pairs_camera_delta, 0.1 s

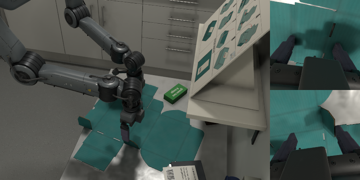R -12 151 1178, 0 73 69, -45 62 -65, 94. L -3 33 1401, -1 74 68, -44 61 -66, 94. Base. Camera 990, 1 -73 -68

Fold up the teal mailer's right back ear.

R: position x=+17 y=-20 z=+38 rotation rx=+1.5 ry=+0.3 rz=-0.4 | L: position x=-4 y=+7 z=+11 rotation rx=+0.1 ry=-0.2 rz=-0.1 grip=+1 | base forward=+0 left=+0 turn_left=+0.0
